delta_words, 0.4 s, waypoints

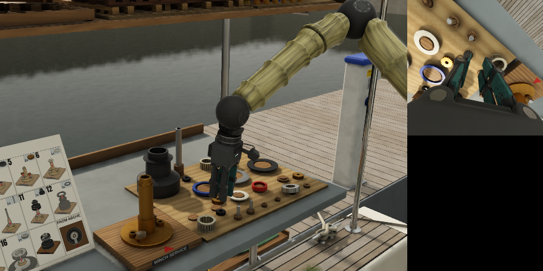R 57 589 1174, -9 99 5, -50 0 -87, 26. Camera 684, 0 34 94, 100 -1 0

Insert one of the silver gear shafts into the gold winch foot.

R right 61 down 7 near 11 tipaway 2 ccw 6 tipleft 2
